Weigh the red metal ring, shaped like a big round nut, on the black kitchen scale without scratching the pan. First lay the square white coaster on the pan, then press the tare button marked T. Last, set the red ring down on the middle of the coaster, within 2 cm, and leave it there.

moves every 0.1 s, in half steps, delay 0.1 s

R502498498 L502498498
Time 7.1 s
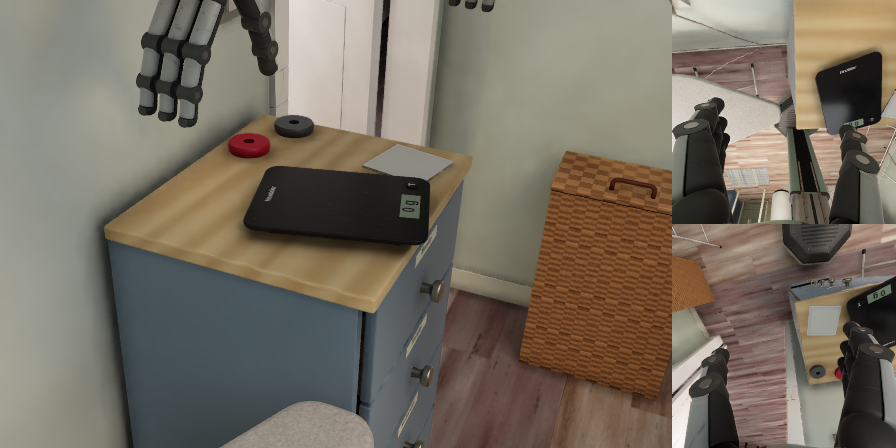C530 R556559525500600500448500414126t500425645i523574647m500574647r477574647e629471527 L475562428500600499551501586126t500576645i523426647m500426647r477426647e503476359

Li500498499r500498499
Li500490495r500490495
Li500486493r500486493
Li500480489r500480489
Li500484491r500484491
Li500487491r500487491
Li500491492r500491492
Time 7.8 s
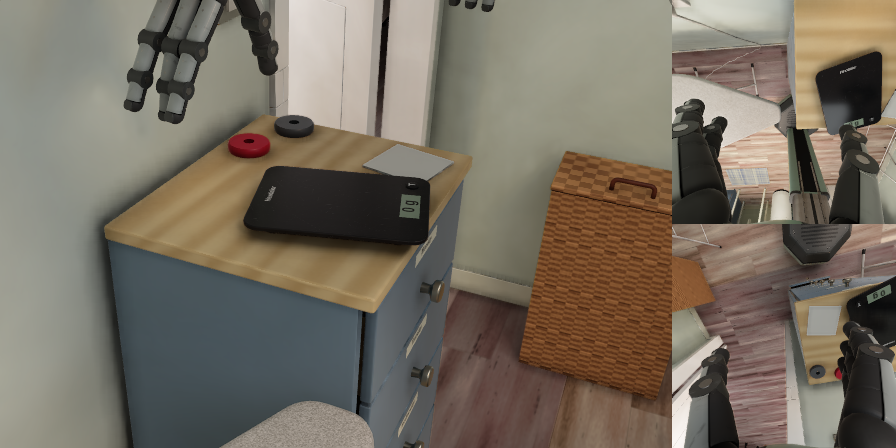C530 R556559525500600500448500414126t500425645i523574647m500574647r477574647e629471527 L475562428500600499551501586126t500576645i523407637m500426647r477407637e503476359

hold
hold
L506502504502504500500t500496500m500504500
L514508514502510500500t500493500m500508500
L524516526504520502500t500490500m500510500
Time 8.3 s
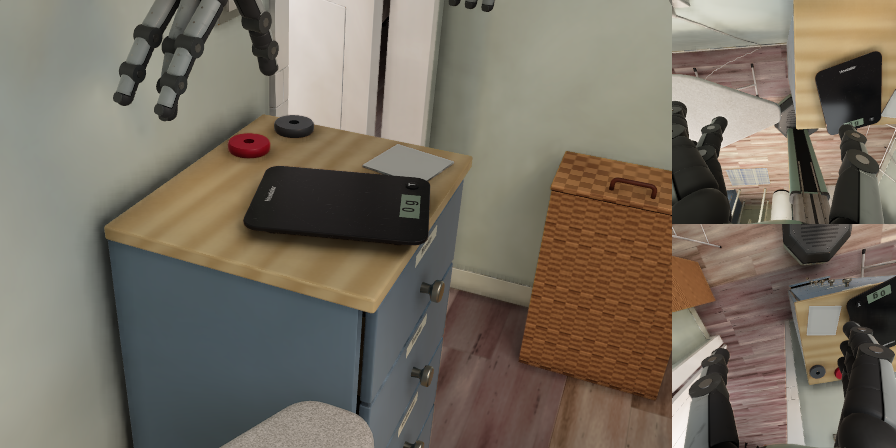C530 R556559525500600500448500414126t500425645i523574647m500574647r477574647e629471527 L475563428500600500552500585126t500575645i523398629m500427647r477398629e503476359

L534522540506528502500t500493500m500502500
L538526550508532502500t500493502i500501501m500511503r500501501
L542530554508536502500t500502500i500499500m500501500r500499500
L544532554508538502500t500500499m500503499
L544530556510538502500t500499499m500500498
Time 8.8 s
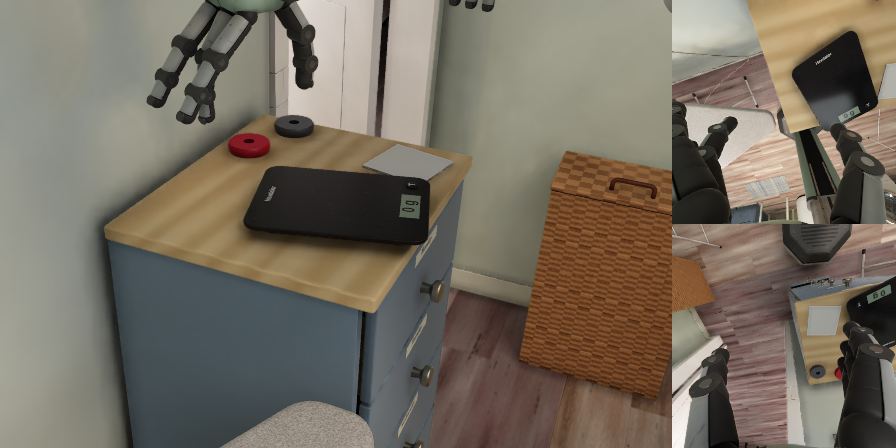C530 R556559525500600500448500414126t500425645i523574647m500574647r477574647e629471527 L484569440499600505572497569109t500565646i523398629m500439648r477398629e502479365

L542530556510538502500t500497499i500501501r500501501
L542530554508536500500t500495501m500508501
L542530552508536500500t500486502i500504503m500522502r500504503
L542530554510536502500t500499500i500501500m500501500r500501500
L544530554510538502500m500493499
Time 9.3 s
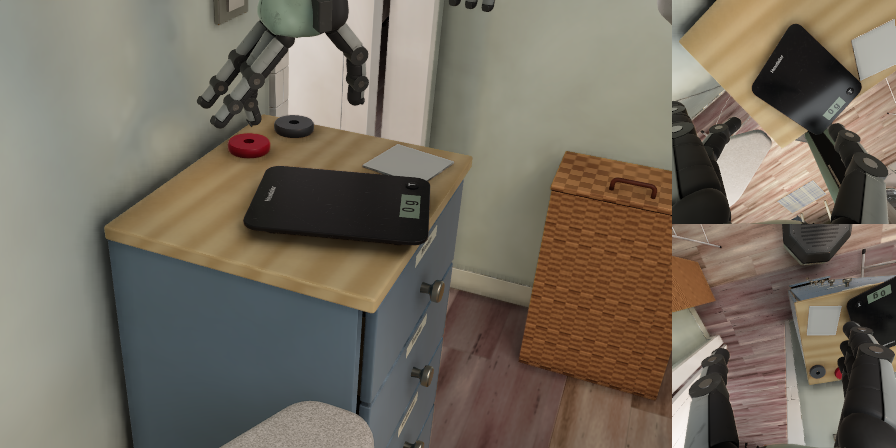C530 R556559525500600500448500414126t500425645i523574647m500574647r477574647e629471527 L495578455501599512592494539098t500561646i523398630m500446648r477398630e501482374

L544530554510538502500e506512546
L542530554510536502500m500493499
L542530554508538502500t500501499i500500501r500500501
L542530554508538502500i500500501r500500501
L542530556510538502500i500499500r500499500
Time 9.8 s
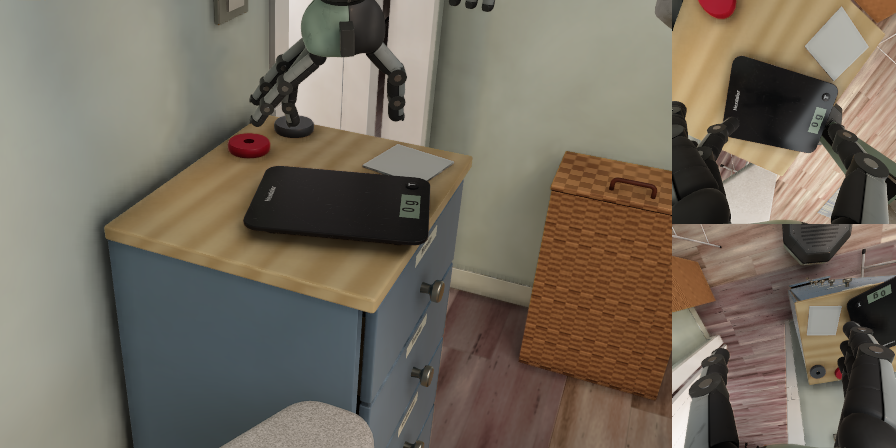C530 R556559525500600500448500414126t500425645i523574647m500574647r477574647e629471527 L506587471505598519600494505105t500562645i523398629m500439647r477398629e502486387

L542530554510536500500
L540530554510536500500
L540530554510536502500
L540530552508536502500
L538528548508538502500
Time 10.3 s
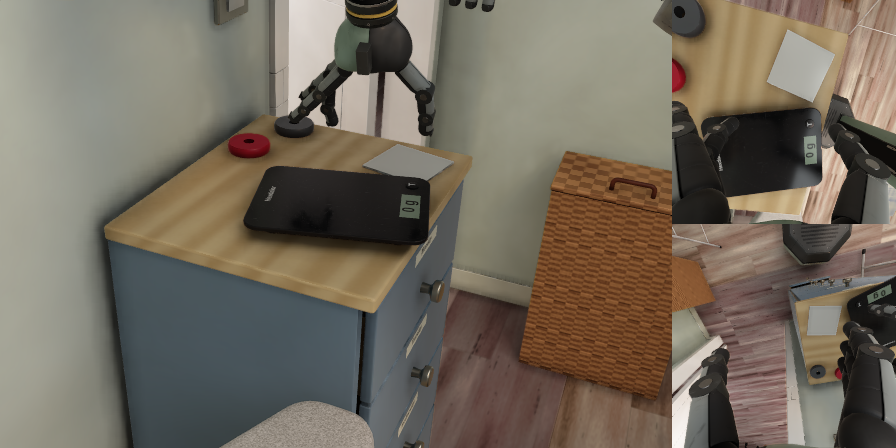C530 R556559525500600500448500414126t500425645i523574647m500574647r477574647e629471527 L517595487511597524595496470106t500562645i523398629m500439647r477398629e506492400

L532522540510538502500e528506544
L532526538508530500500e536500546
L532532542506516500500e536516552
L532536540504508500500
L524532528
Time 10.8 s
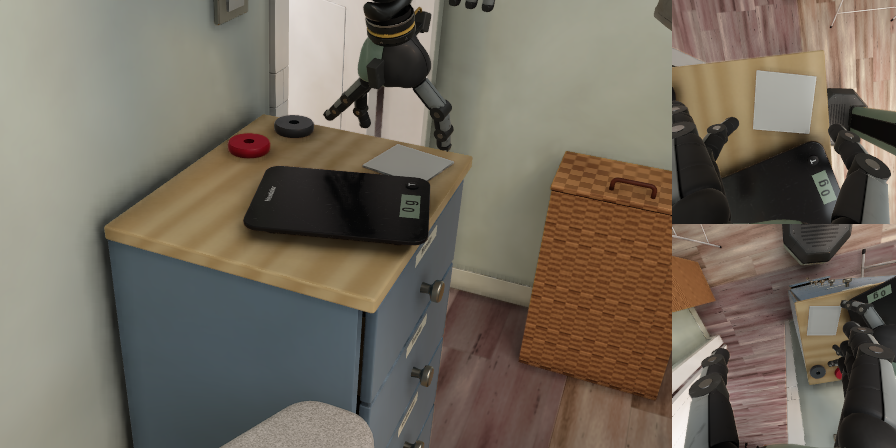C530 R556559525500600500448500414126t500425645i523574647m500574647r477574647e629471527 L527604500518595525582500443106t500563645i523398629m500439647r477398629e514496413

L512520514
hold
hold
hold
hold
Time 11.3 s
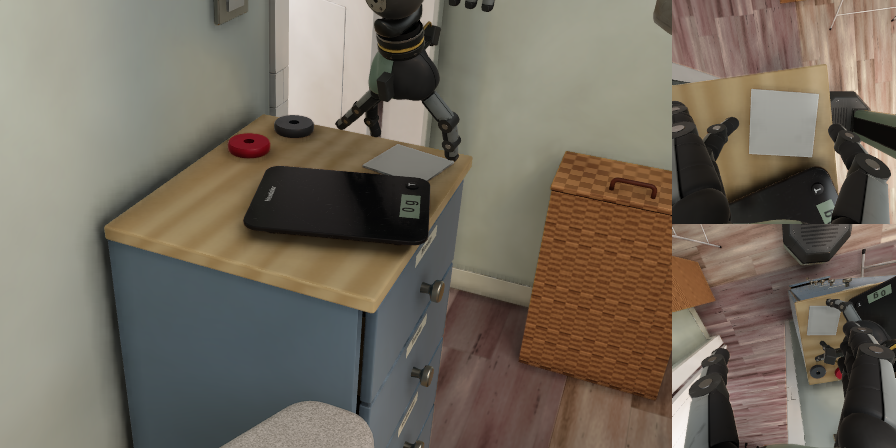C530 R556559525500600500448500414126t500425645i523574647m500574647r477574647e629471527 L530609504518595526582500442106t500563645i523398629m500439647r477398629e516500418

hold
hold
L502496496
L502496494
hold
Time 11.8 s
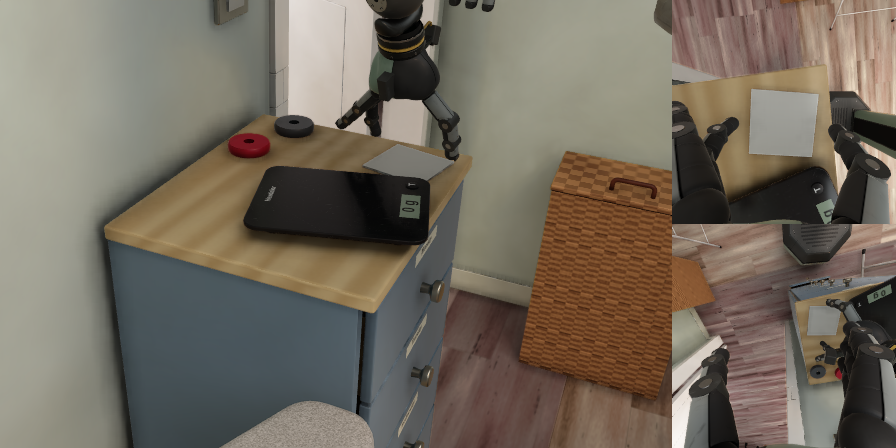C530 R556559525500600500448500414126t500425645i523574647m500574647r477574647e629471527 L530608504518595526582500442106t500563645i523398629m500439647r477398629e516500418

L500498496
hold
L500502498
L498510496
L496518494
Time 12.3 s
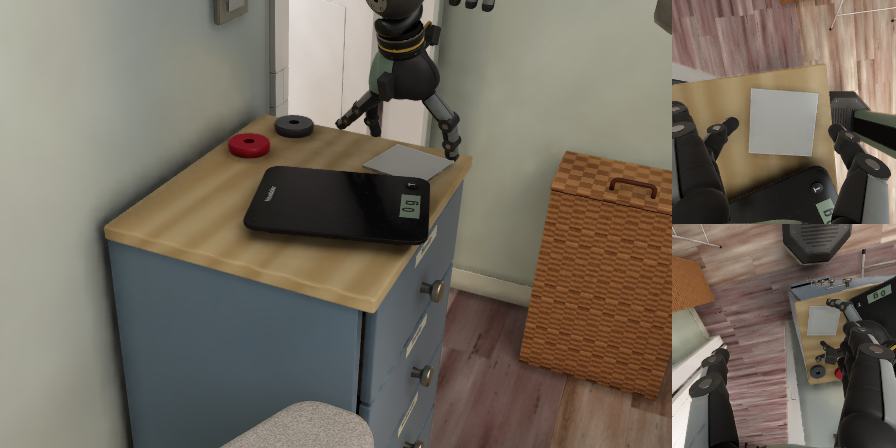C530 R556559525500600500448500414126t500425645i523574647m500574647r477574647e629471527 L530609504518595526582500442106t500563645i523398629m500439647r477398629e516500418

L496522494500500502500
L496522496
L500520496
L500514496
L502506496500500500500
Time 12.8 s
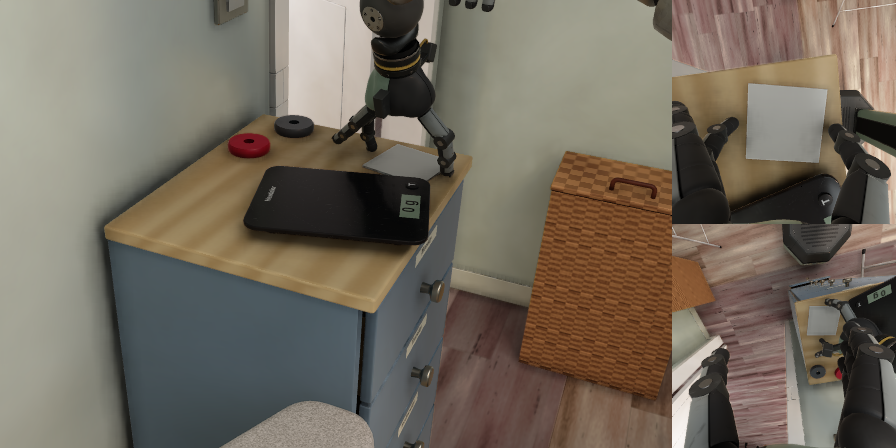C530 R556559525500600500448500414126t500425645i523574647m500574647r477574647e629471527 L529615504517595525582500442106t500563645i523398629m500439647r477398629e516503419

L502502496
Lt500498500m500502500
Lt500494500m500505500
Lt500491500m500509500
Lt500488500m500512500
Lm500513500
Lt500491500m500513500
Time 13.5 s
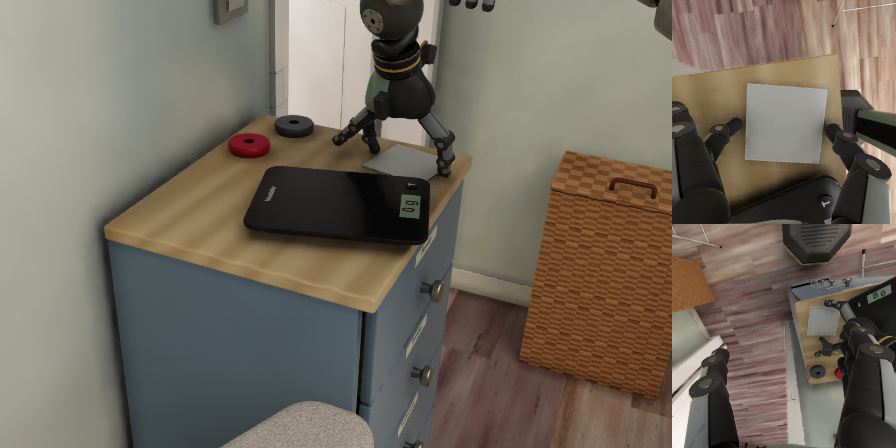C530 R556559525500600500448500414126t500425645i523574647m500574647r477574647e629471527 L529615504517595525582500442093t500557644i523398629m500446646r477398629e516504419

Lt500493501m500513501
Lt500499501m500502501
Lt500497501i500501501m500511500r500501501
Lt500495501i500503503m500513500r500503503
Lt500493500i500505504m500515499r500505504
Lt500491500i500506505m500516499r500506505
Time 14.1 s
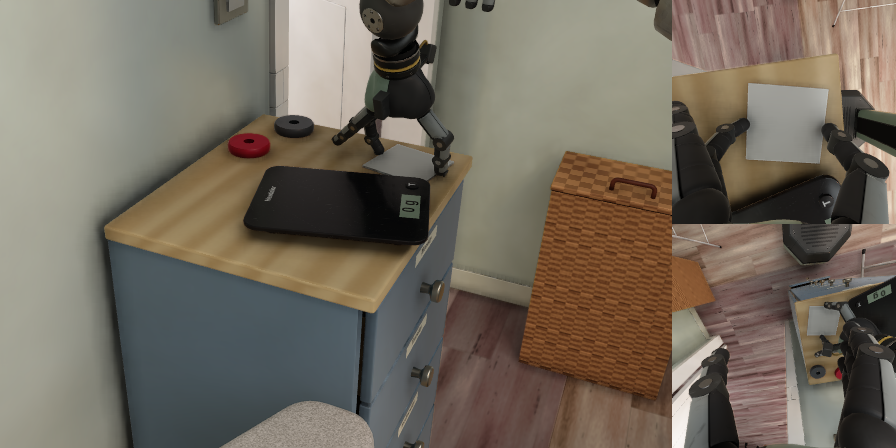C530 R556559525500600500448500414126t500425645i523574647m500574647r477574647e629471527 L529615504517595526582501442083t500554645i523398630m500453646r477398630e516504419

Lt500489500i500505504m500516499r500505504
L502504496t500489500i500506505m500518499r500506505
Lt500488500i500506505m500519498r500506505
Lt500490500m500517498e506502506
L504502494t500489500m500518498
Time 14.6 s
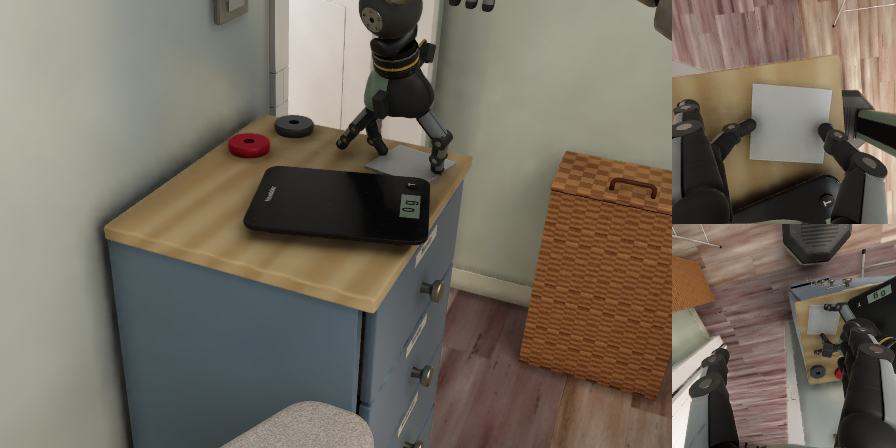C530 R556559525500600500448500414126t500425645i523574647m500574647r477574647e629471527 L528614504517595526582501443072t500550645i523407637m500460646r477407637e516504419

L504496494m500519497
L504480496i500502501r500502501
L500462494
L490444484500496500500i500502501r500502501
L480440470500490500500i500504502r500504502
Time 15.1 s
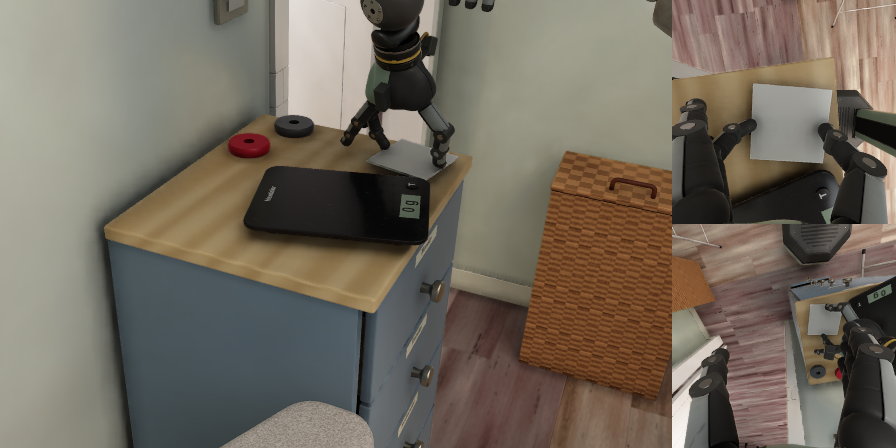C530 R556559525500600499448500414126t500425645i523574647m500574647r477574647e629471527 L529611504517595525582500442072t500550645i523411640m500460646r477411640e517500418

L462458446500480500500i500505503r500505503
L444482426500470500500
L434496418500466498500i500505502r500505502
L434498418500466498500
L436498416500464500500
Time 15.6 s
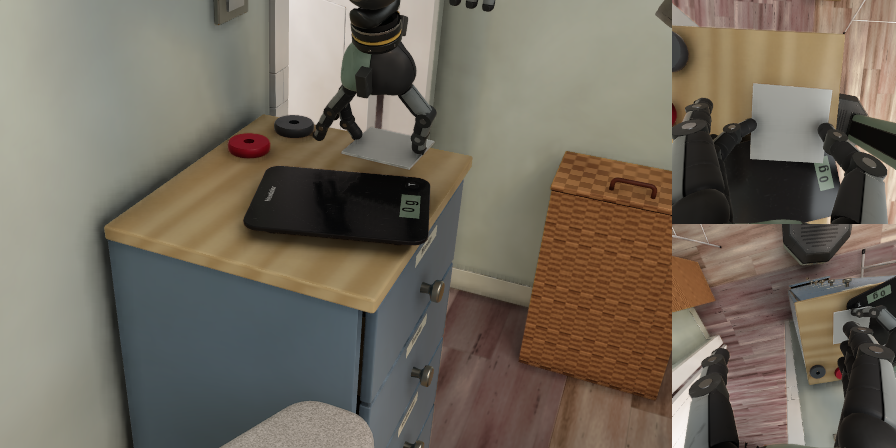C530 R556559525500600500448500414126t500425645i523574647m500574647r477574647e629471527 L517602489512595528592500461072t500550645i523416643m500460646r477416643e508492403

L440500422500466500500i500504502r500504502
L448506430500474500500
L458512444500482500500
L470518460
L482520478498498500500
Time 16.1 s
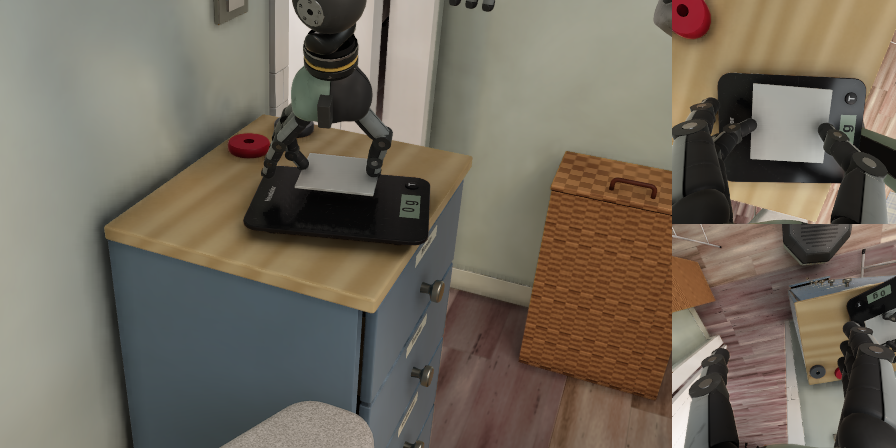C530 R556559525500600500448500414126t500425645i523574647m500574647r477574647e630472527 L502604470504595531599500487072t500550645i523422645m500461646r477422645e500490385

L494514488
hold
L502498498
hold
Lt500483499i500499499m500524495r500499499
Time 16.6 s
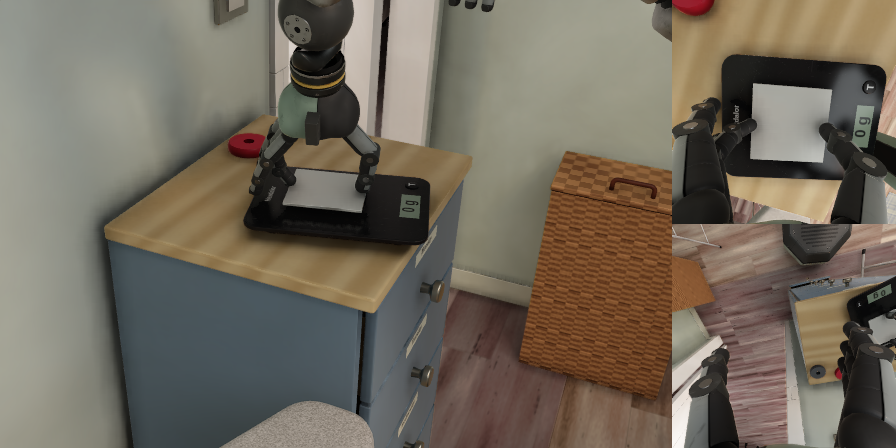C530 R556559525500600500448500414126t500425645i523574647m500574647r477574647e629471527 L499607467504595530599500487073t500551645i523422645m500461646r477422645e498492384

L500504498t500476498m500533492
L500510498t500475498m500534491
L502512498m500535490
L502510498502500502500t500476498m500534491
Lt500482499i500493497m500522496r500493497
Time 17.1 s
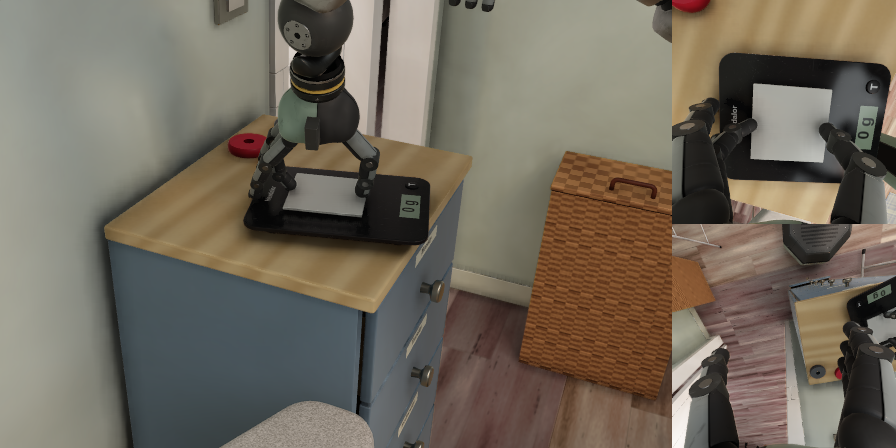C530 R556559525500600500448500414126t500425645i523574647m500574647r477574647e629472527 L499609467504595530599500487073t500551646i523422645m500461647r477422645e498493384

Lt500494500i500483491m500501500r500488494
Lt500502499i500477485m500488500r500482489
L500500498t500503499i500486490m500486500r500484489
Li500493495m500486499r500487490
Li500496496m500494500r500492493
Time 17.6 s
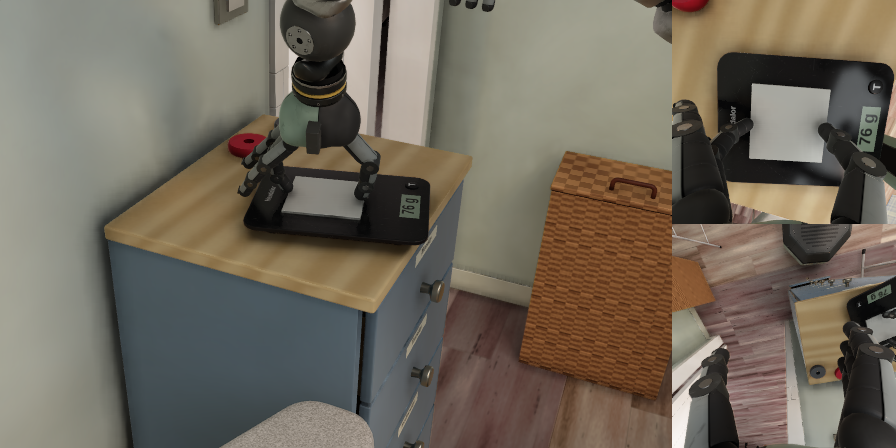C530 R556559525500600500448500414126t500425645i523574647m500574647r477574647e629471527 L499610468503595531599501487080t500551645i523402634m500453647r477406636e498494384

Lt500502500i500494494m500499500
Li500496496
Lt500502500
Lr500500501
L502496496
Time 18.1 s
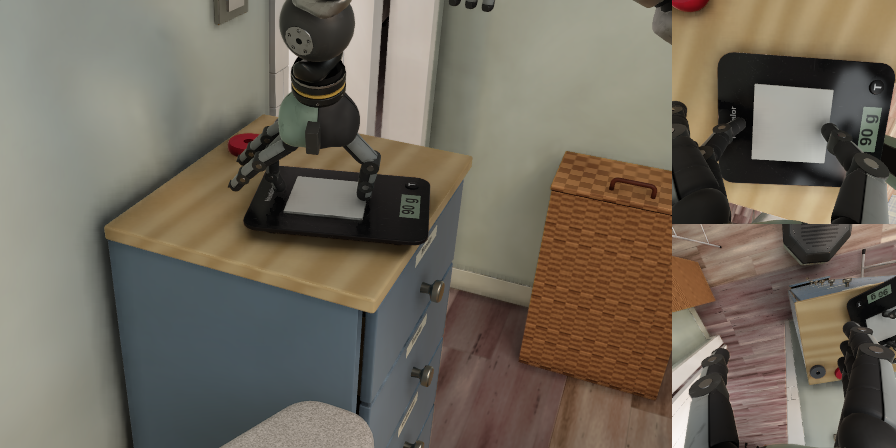C530 R556559525500600500448500414126t500425645i523574647m500574647r477574647e629471527 L499610468503595531599501487089t500554645i523398629m500447647r477398629e498494384

L502482496r500500501
L504468498500498500500t500498500m500502500
L510462500502490502500t500495500m500505500
L518468500504484504500
L524480500506476506500t500496500m500505500e510484506
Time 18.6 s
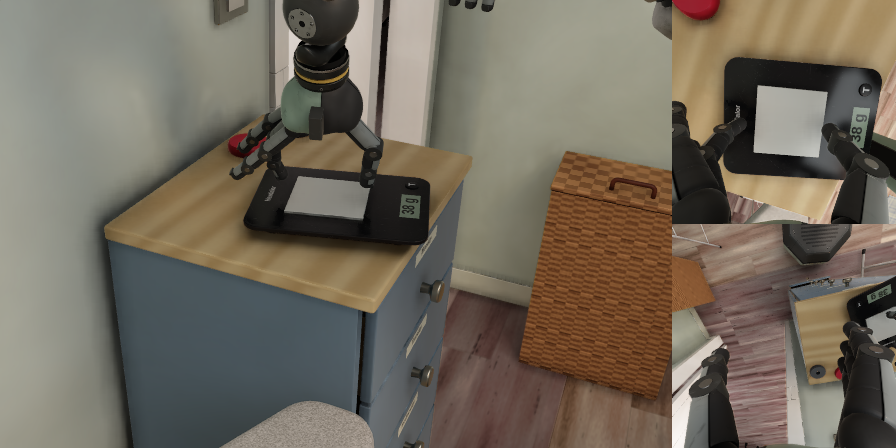C530 R556559525500600500448500414126t500425645i523574647m500574647r477574647e629471527 L500604468502595531600501491087t500553645i523398629m500449647r477399630e499491383

L526490504506470506500t500497500e508492512
L528498504506468508500e500508514
L528498504506468508500t500498500e496518516
L530498502508468508500i500500501m500505500
L528498502508468508500t500494500i500503503m500513499r500501501
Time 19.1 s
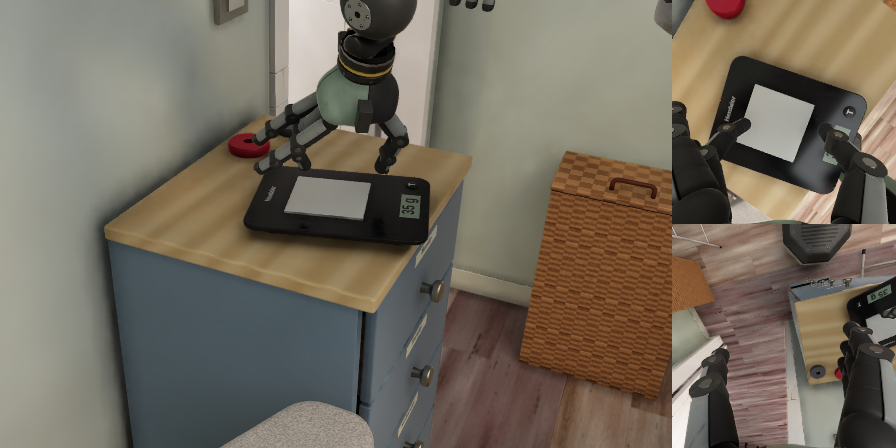C530 R556559525500600500448500414126t500425645i523574647m500574647r477574647e629471527 L506602469487593535598507517078t500549645i523398629m500454647r477399631e500490385

L528500502506466508500t500499500i500499500m500499500r500498498
L528500504506468508500m500496500
L530502504504474506500t500501500
L532506504504480504500
L530512502
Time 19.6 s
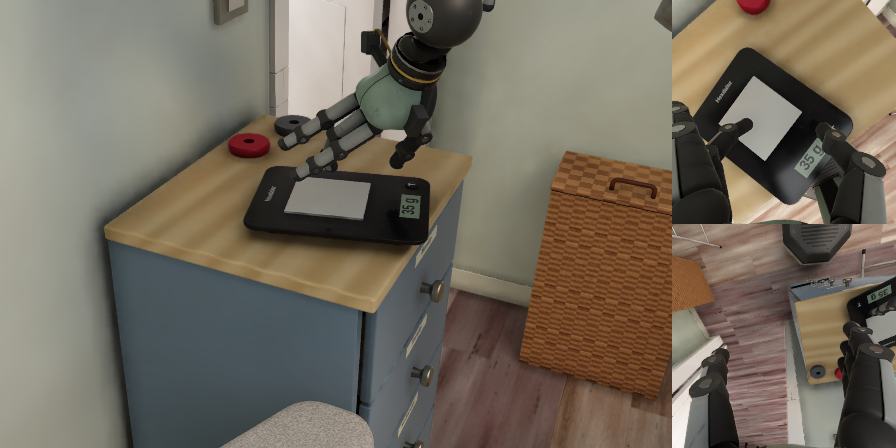C530 R556559525500600500448500414126t500425645i523574647m500574647r477574647e629471527 L513602471471589534589512545075t500547645i523398630m500455647r477399631e505490396

L524514502
hold
L504500498
hold
hold
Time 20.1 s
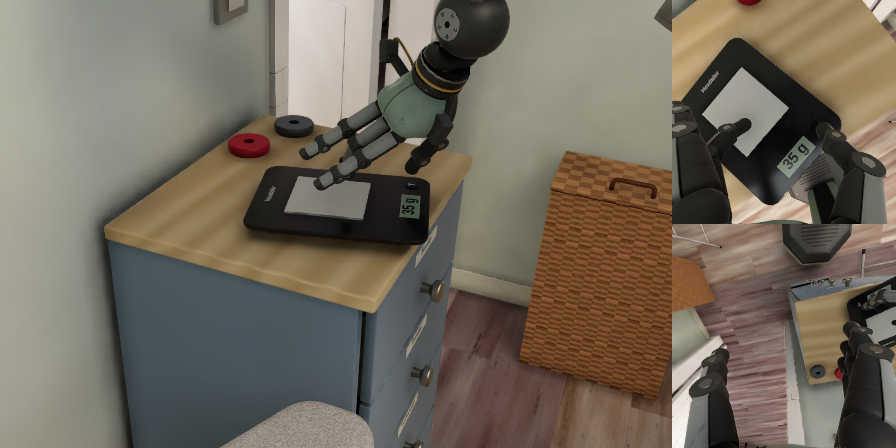C530 R556559525500600500448500414126t500425645i523574647m500574647r477574647e629471527 L518604472468589534586512549076t500548645i523399630m500454647r477399631e507491402

L502508498
L502516498500498500500
L500518498
L500516498
L500514496
L502512496
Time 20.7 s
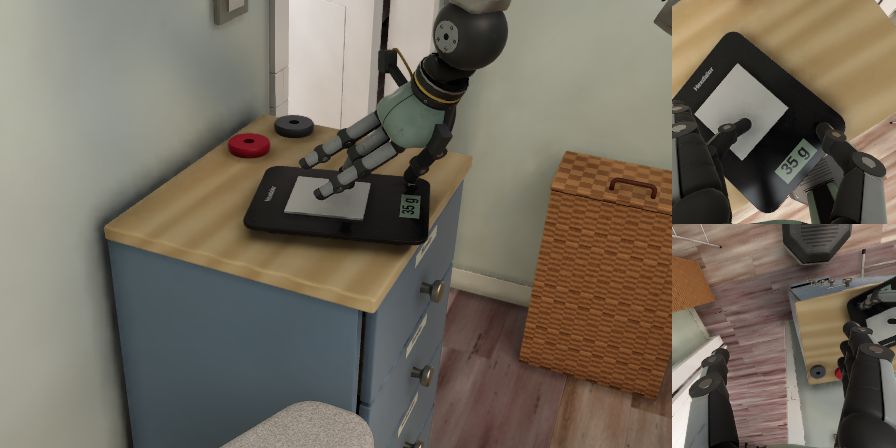C530 R556559525500600500448500414126t500425645i523574647m500574647r477574647e629471527 L518608472468589534586512550076t500548645i523399630m500454647r477399631e507494404

hold
hold
hold
L500490496t500502501
L498474498498500504500
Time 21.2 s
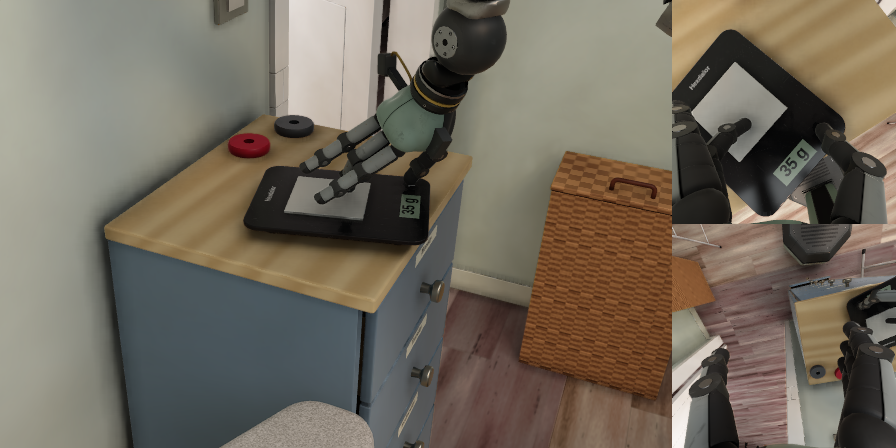C530 R556559525500600500448500414126t500425645i523574647m500574647r477574647e629471527 L518609472469588535586511550075t500547645i523399630m500454647r477399631e506495403

L482466514502494506500t500501500
L464464530506486506500
L444478548510480506500
L430492560514476506500
L424500566516472506500e510526532
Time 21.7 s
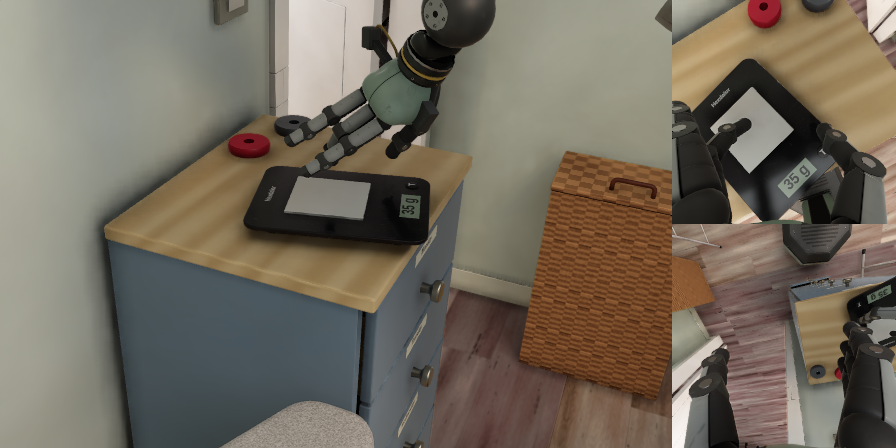C530 R557559525500600500448500414126t500425645i523574647m500574647r477574647e629471527 L511602479462586535581512558076t500548645i523399630m500454647r477399631e508493404

L422498566516472508500
L424498566516474508500
L426498564516474508500
L428500562516472508500e514558540
L432502558516472508500e512570538
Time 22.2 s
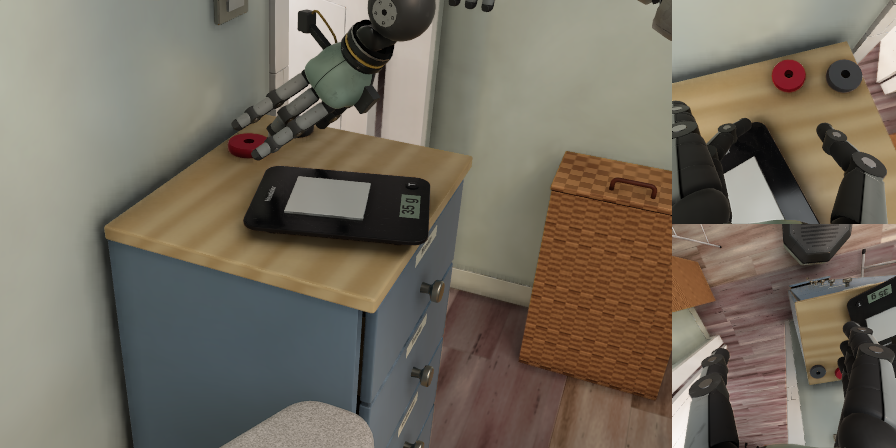C530 R556559525500600500448500414126t500425645i523574647m500574647r477574647e629471527 L489602498449578535563507577076t500548645i523399630m500454647r477399631e511501413

L440514550512480506500e508578532
L448524542508488504500e510572524
L466530526
L482526512
L496514502e500528504
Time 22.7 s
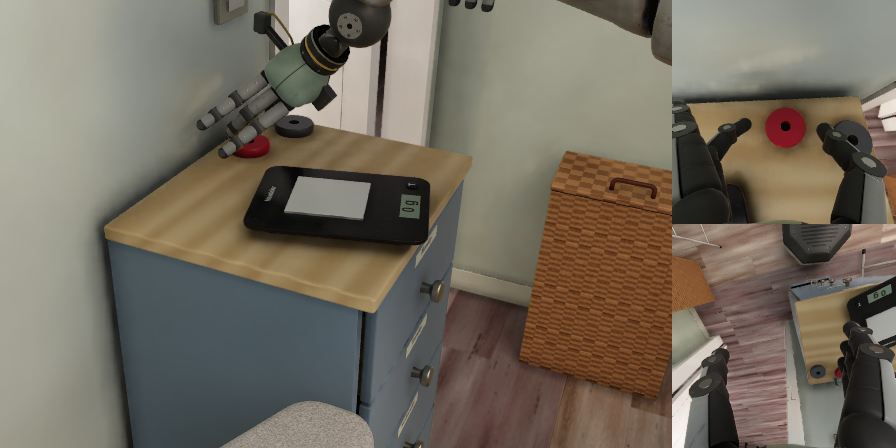C530 R556560525500600500448500414126t500425645i523574647m500574647r477574647e629471527 L474607511440573532550502587076t500548645i523399630m500454647r477399631e514518421

L500504498e500516500
Le500510502
hold
hold
hold
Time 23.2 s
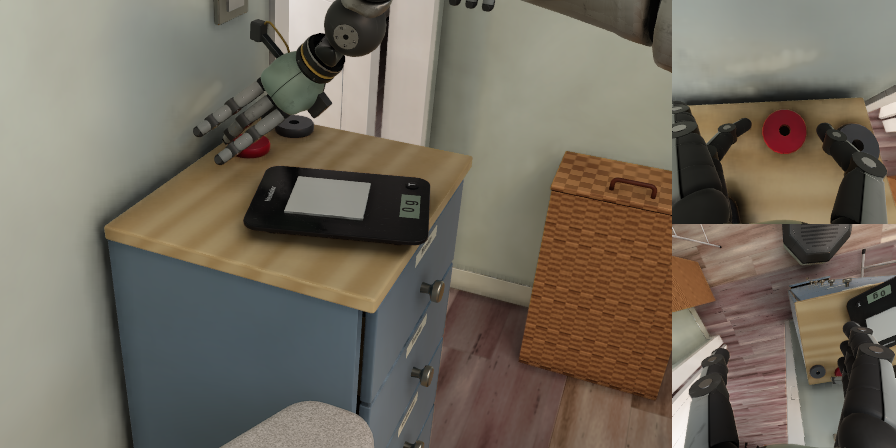C530 R556559525500600500448500414126t500425645i523574647m500574647r477574647e629471527 L473609512440573533550502587076t500548645i523399630m500454647r477399631e514521421

L502498496
L502502496
L502512496
L502520496
L500522496
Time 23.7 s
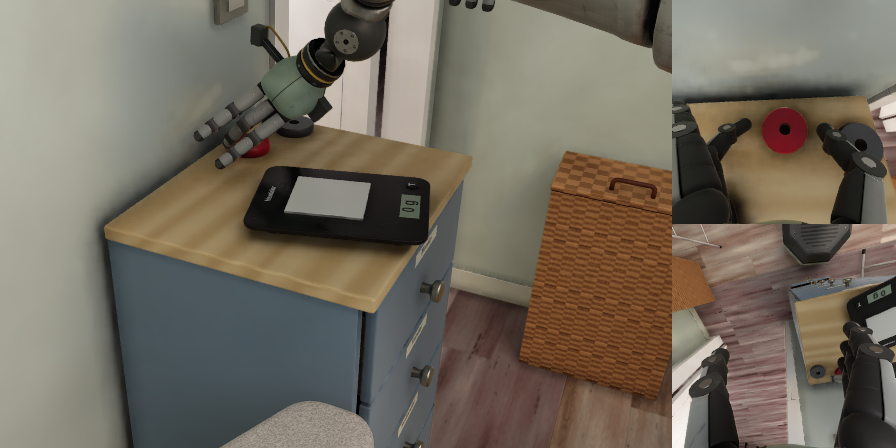C530 R556559525500600500448500414126t500425645i523574647m500574647r477574647e629471527 L474611512440573533550502587076t500548645i523399630m500454647r477399631e514522421

L500520496e500526502
L502516496e498528498
L502510496e496524498
L500506496e502514502
Lr500498499
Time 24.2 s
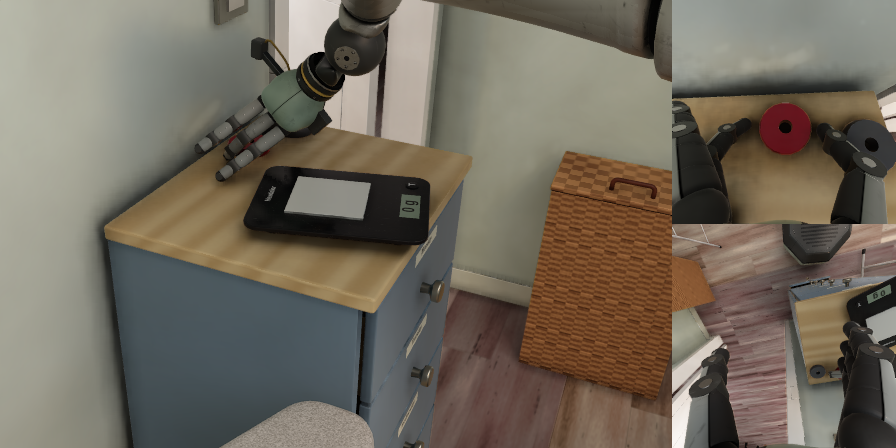C530 R556559525500600500448500414126t500425645i523574647m500574647r477574647e629471527 L474615512440573533550502587076t500548645i523399630m500454647r477399631e514527421

Lt500499500r500498498
Lt500496500i500499499m500503500
Lt500493500m500507500
Lt500490500m500510500
Lt500488501m500512500
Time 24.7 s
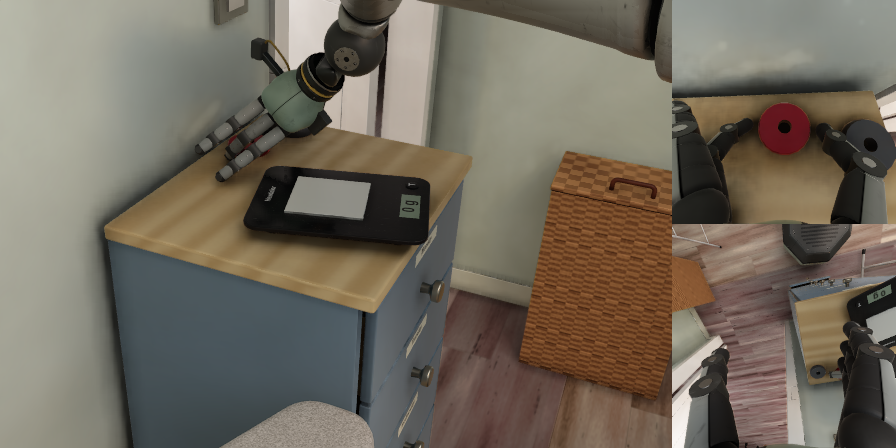C530 R556559525500600500448500414126t500425645i523574647m500574647r477574647e629472527 L474615512440573534550501587071t500546644i523399631m500458647r477397629e513527421

L500504494498498500500t500488500m500512500
Lt500488500m500501500
Lt500496500m500501500
Lt500492499i500500499m500514497r500503503
Lt500484497i500503502m500529492r500506505
Lt500476495i500506504m500537487
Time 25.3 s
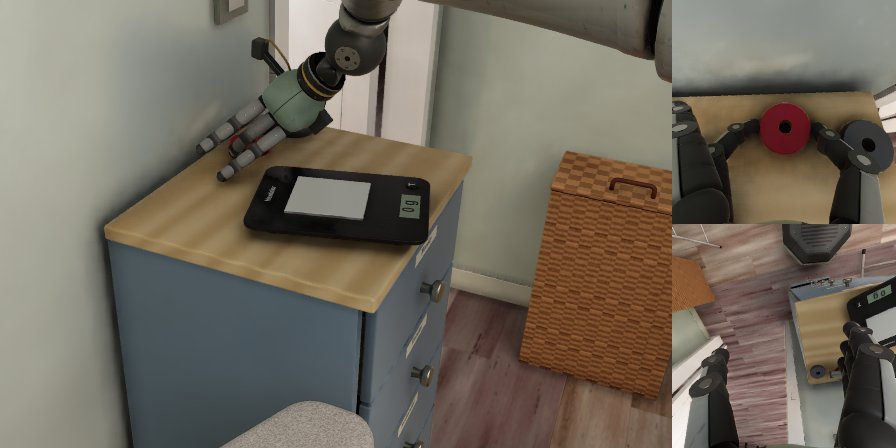C530 R556559525500600500448500414126t500425645i523574647m500574647r477574647e629471527 L474615512440573534550501587057t500540645i523400631m500466647r477397629e513527421

Lt500475494i500506504m500533488r500506505
Lt500472493i500504503m500534487r500506505
Li500502501r500506505
Lt500473494
Li500499499r500506505
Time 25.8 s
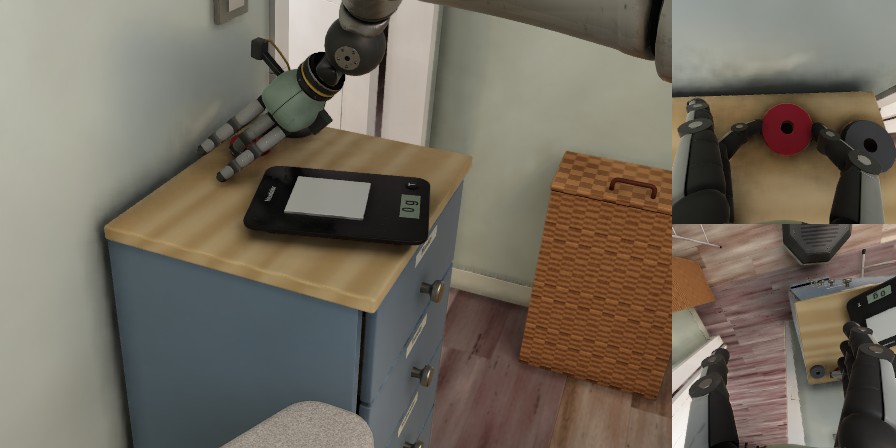C530 R556559525500600500448500414126t500425645i523574647m500574647r477574647e629471527 L474615512440573533549501587053t500540645i523412640m500469646r477400631e514527421

L500502494
L500496494
L500484496
L500468498i500496498r500507505
L500458496r500506505
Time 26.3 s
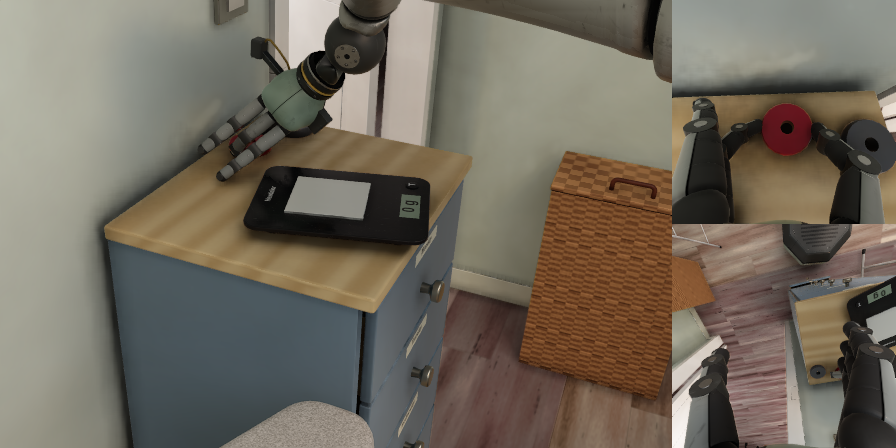C530 R556560525500600500448500414126t500425645i523574647m500574647r477574647e629472527 L474614511440573532549502587053t500539645i523415643m500469646r477403634e514526421

L502456496r500507505
L502468496r500507504
L502484496
hold
Li500501500r500505502
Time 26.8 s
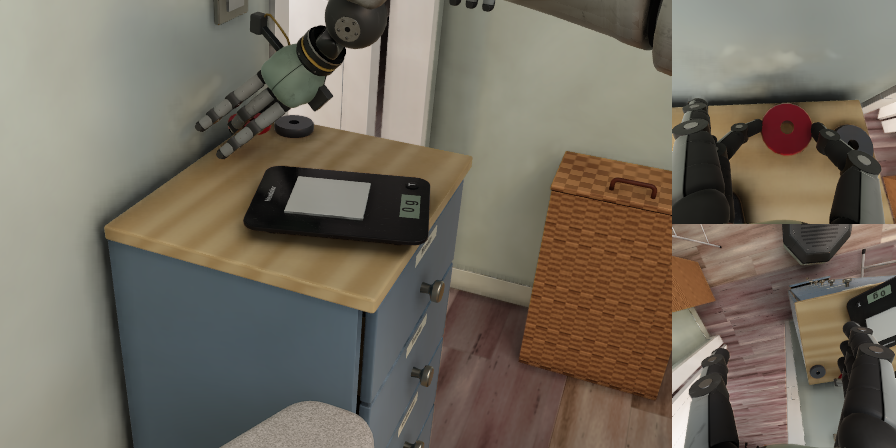C530 R556559525500600500448500414126t500425645i523574647m500574647r477574647e630471527 L474606511440573532549502587053t500539645i523411640m500469646r477414641e513521420

Lr500506503
L508492490i500502501r500506503
L516484478i500504502r500505502
L528482458i500505503
L540484436
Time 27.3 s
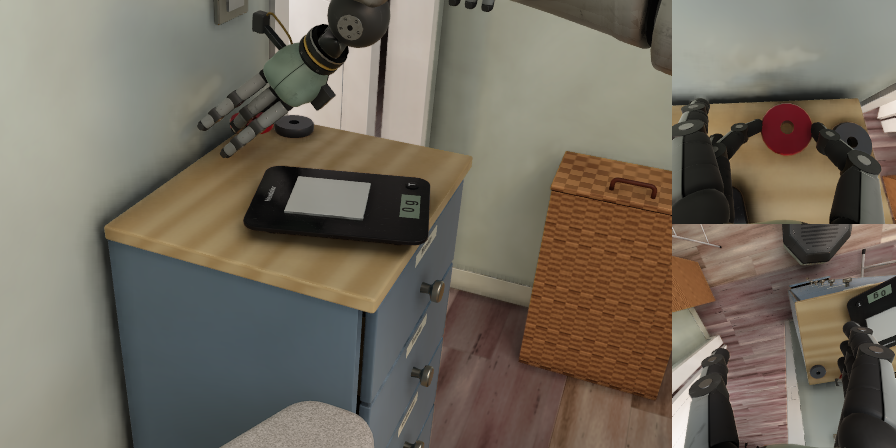C530 R556559525500600499448500414126t500425645i523574647m500574647r477574647e630471527 L475605510440573533550502587053t500539645i523414641m500469646r477421644e511520418

L550488422i500504502
L558494414
L560498410498500500500
L560498410e486480476
L560498414498500502500i500502500e500460488
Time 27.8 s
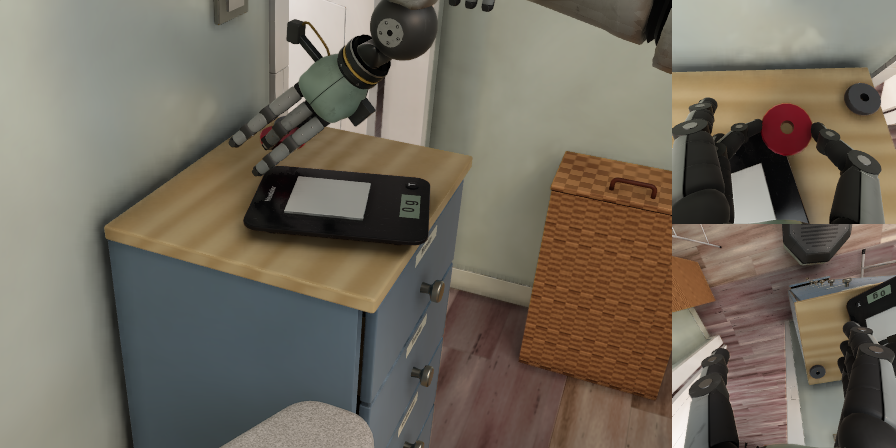C530 R556559525500600500448500414126t500425645i523574647m500574647r477574647e630471527 L488603490440573533550502587053t500539645i523419644m500469646r477423645e504514408

L558498418e516444504
L552504426e522450512
L540512440e522466516
L526520458e516484516
L512522478e508502512
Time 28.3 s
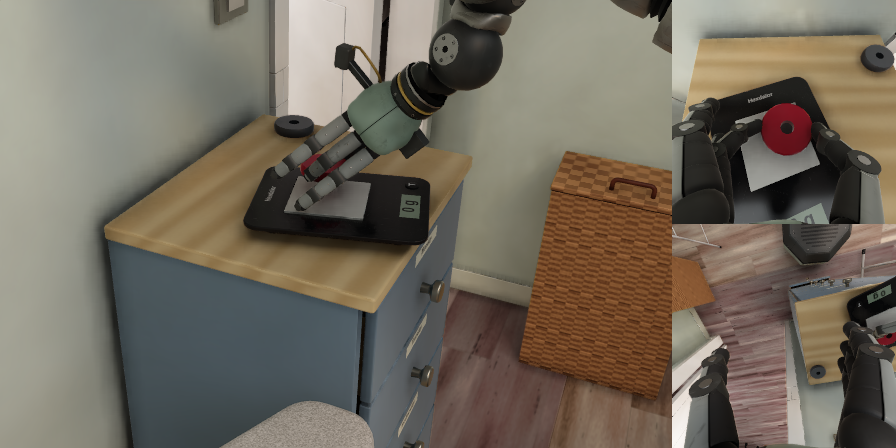C530 R557559525500600500448500414126t500425645i523574647m500574647r477574647e629472527 L502604470439572533550503586052t500539645i523422644m500469646r477423645e507503408

L506520488
L504516494
L502510496
hold
hold
